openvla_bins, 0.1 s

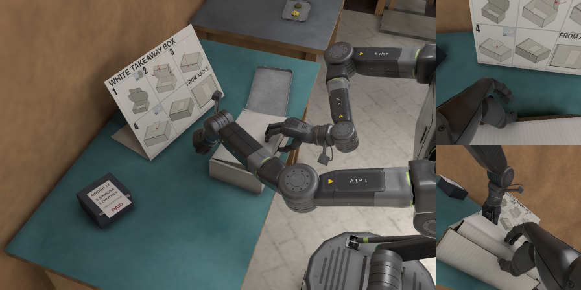R 181 -4 1336, -49 39 77, -75 -65 -15, 39, tips 15 21 124, 24 75 125, 7 76 125, -10 41 62, -22 40 56. L -14 -12 1398, 39 24 89, 92 -11 -38, 24, tips 14 -26 125, 24 -65 125, 6 -65 125, -10 -40 66, -21 -39 60. Base. Camera 1065, -1 -69 -72

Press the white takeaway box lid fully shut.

130 131 130 124 134 122 148 128 124 128 128 133 128 128 132 128 128 128 129 128 128 129 128 128 128 128 128 128 68 129 127 128 128 128 128 128 128 128 128 128 128 128 128 128 128 128 128
